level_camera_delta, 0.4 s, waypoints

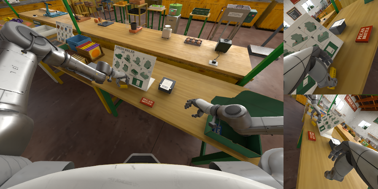R 310 543 292, -9 99 14, -40 -16 90, 44, tips 14 21 134, 25 81 135, 6 81 135, -11 82 131. L -160 587 576, -1 100 4, -86 1 -51, 54, tips 13 -16 134, 25 -86 136, 6 -86 135, -12 -86 132. Base. Head 0 52. Camera 1462, 0 78 62, 100 0 0

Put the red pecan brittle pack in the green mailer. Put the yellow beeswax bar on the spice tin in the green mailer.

R412521559494532502530t497485500i500514500m500515500r500515500 L497501504498467496488t501490499i500507500m500505499r500504500 B500500500 E501500
